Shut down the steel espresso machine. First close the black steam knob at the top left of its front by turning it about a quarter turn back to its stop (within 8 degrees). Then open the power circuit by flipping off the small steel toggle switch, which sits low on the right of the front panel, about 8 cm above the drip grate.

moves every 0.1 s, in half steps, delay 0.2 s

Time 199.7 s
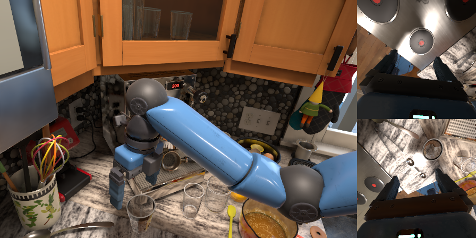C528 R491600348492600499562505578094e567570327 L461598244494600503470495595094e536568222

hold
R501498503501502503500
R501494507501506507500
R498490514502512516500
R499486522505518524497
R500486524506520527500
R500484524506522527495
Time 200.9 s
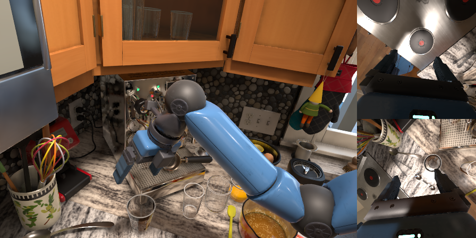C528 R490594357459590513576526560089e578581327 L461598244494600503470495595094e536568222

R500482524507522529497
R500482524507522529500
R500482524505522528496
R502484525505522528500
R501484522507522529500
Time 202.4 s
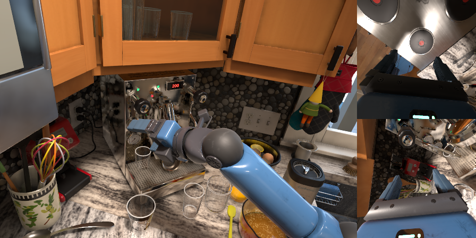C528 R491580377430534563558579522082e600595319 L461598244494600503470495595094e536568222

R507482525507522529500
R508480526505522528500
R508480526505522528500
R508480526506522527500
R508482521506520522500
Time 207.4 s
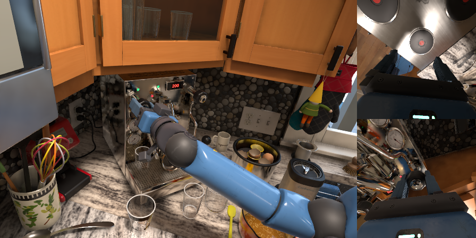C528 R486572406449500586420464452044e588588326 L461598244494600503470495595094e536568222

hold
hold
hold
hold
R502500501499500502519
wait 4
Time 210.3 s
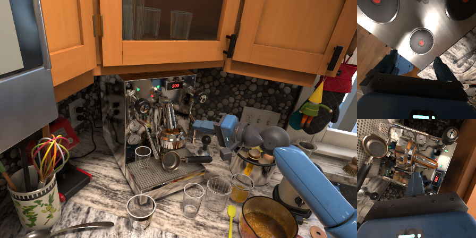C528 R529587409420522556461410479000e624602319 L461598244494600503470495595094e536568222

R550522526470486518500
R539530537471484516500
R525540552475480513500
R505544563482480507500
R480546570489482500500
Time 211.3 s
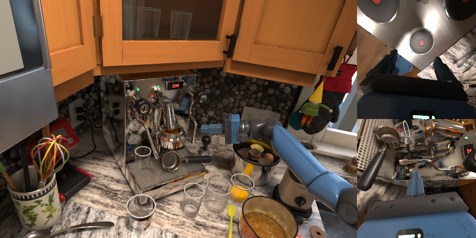C528 R537604432405523522477403506000e621595343 L461598244494600503470495595094e536568222

R501500498
hold
hold
hold
R488500503
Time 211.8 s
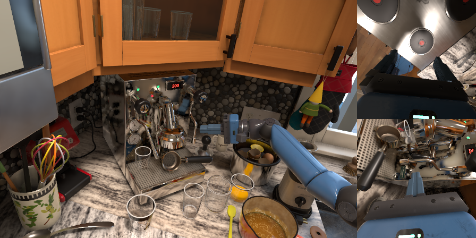C528 R537604432405524522477403505000e620594344 L461598243494600503470495595094e536568222

R476502505
R461506509
R451508511
R451510513
R456512511
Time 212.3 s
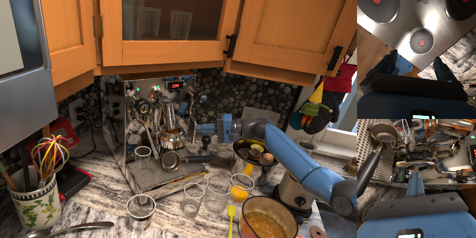C528 R530605434405524522477403505000e618592347 L461597243494600503470495595094e536568222

R468512508
R479514504
R488514503
R496518500
R500520500
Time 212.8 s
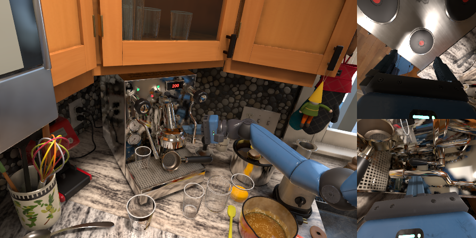C528 R520609436405524522477403505000e612588352 L461598244494600503470495595094e536568222

R500520500
R501516503
R499510502
hold
hold
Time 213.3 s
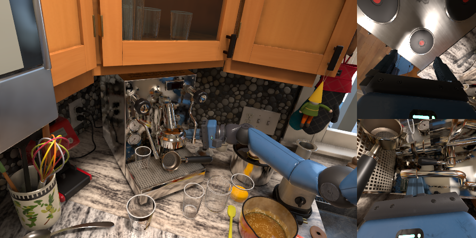C528 R520614436405524522477403505000e611587353 L461598243494600503470495595094e536568222

hold
hold
hold
hold
hold
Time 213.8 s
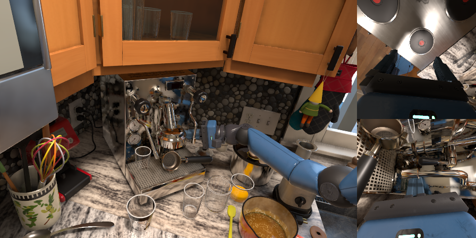C528 R520614436406524522477403505000e611587353 L461598244494600503470495595094e536568222

hold
R518490495
R535480489
R554470487500502500500
R565462481
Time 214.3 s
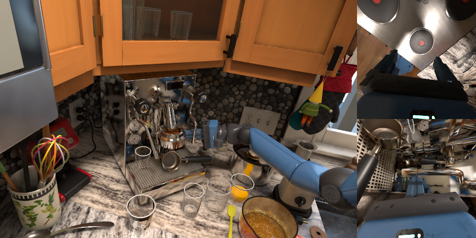C528 R522613436406524522477403505000e612588352 L461598244494600503470495595094e536568222

R572462470500508500500
R570464461500516500540
R563468451500524500540
R556470446500530500540
R542476453501528503540
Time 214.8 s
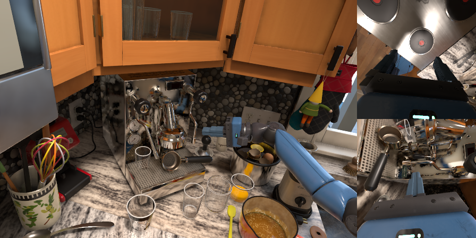C528 R541604428408525531477403508000e622597338 L461598244494600503470495595094e536568222

R530484467501520503540
R515492485500510500540
R503498497500504500540
R499500502500500500535
hold
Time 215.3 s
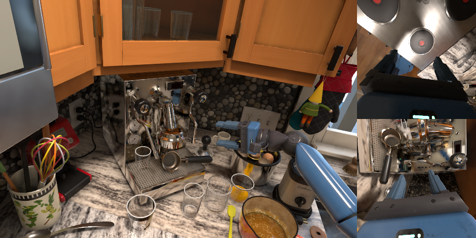C528 R549599419416524548479403512066e629602319 L461598243494600503470495595094e536568222

hold
hold
hold
hold
hold
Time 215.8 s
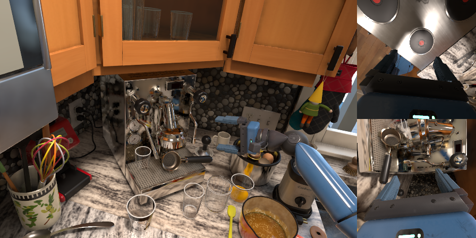C528 R549599419416524548479403512094e629602319 L461598244494600503470495595094e536568222

hold
hold
hold
R501500498
hold
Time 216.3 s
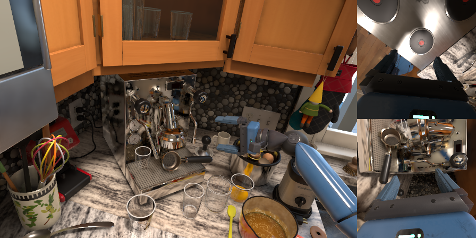C528 R549599419416524548479403512094e629602319 L461598244494600503470495595094e536568222

hold
hold
hold
hold
hold
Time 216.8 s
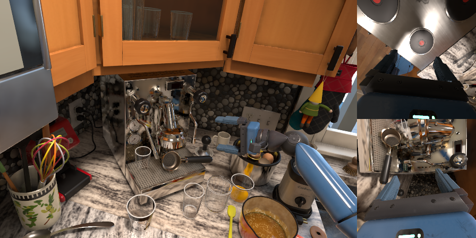C528 R549599419416524548479403512094e629602319 L461598244494600503470495595094e536568222

done
